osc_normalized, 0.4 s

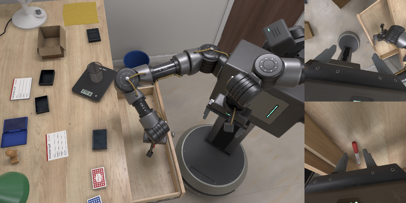R 387 -310 69, -21 -12 -97, 49 -87 0, 46. L 380 -70 524, 0 0 -100, 0 -100 0, 110. Camera 861 -81 1276, -47 -26 -84, -56 83 5

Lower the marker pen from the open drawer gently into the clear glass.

[-0.042, -0.020, -0.246, 0.000, 0.000, 0.000, 0.17, 0.000, 0.000, 0.000, 0.000, 0.000, 0.000, -1.00]
